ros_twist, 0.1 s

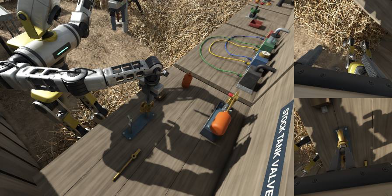R 577 -17 165, 0 0 -100, 93 -36 0, 12. L 277 293 360, 0 0 -100, 0 -100 0, 110. Base. Camera 676 -486 731, -15 63 -76, 95 32 8

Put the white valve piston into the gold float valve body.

right_twist: {linear: {x: 0.000, y: 0.000, z: -0.023}, angular: {x: 0.00, y: 0.00, z: 0.00}}
right_gripper: {position: 0.000}
left_twist: {linear: {x: 0.000, y: 0.000, z: 0.000}, angular: {x: 0.00, y: 0.00, z: 0.00}}
left_gripper: {position: 0.110}
cmd_vel: {linear: {x: 0.000, y: 0.000}, angular: {z: 0.00}}
